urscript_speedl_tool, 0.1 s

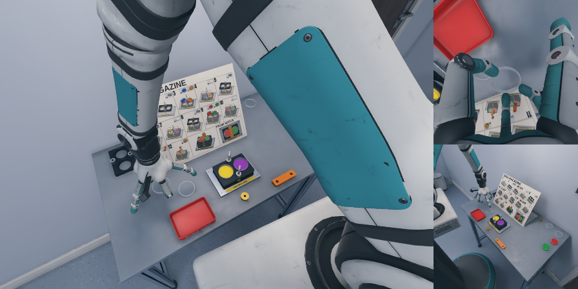R -179 602 318, 0 100 0, -59 0 81, 50, tips 0 -33 135, 102 -33 138, 20 27 135, -19 27 135, -104 -33 135. Base. Camera 687, 0 78 62, 100 0 0

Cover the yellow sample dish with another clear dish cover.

speedl(in_tool([-0.227, -0.093, -0.003, 0.02, 0.01, -0.18]), a=5)
rq_move(199)
set_thumb([0.000, 0.000, 0.000])
set_index([0.000, 0.000, 0.000])
set_middle([0.000, 0.000, 0.000])
set_ring([0.000, 0.000, 0.000])
set_little([0.000, 0.000, 0.000])
set_base([0.000, 0.000, 0.00])
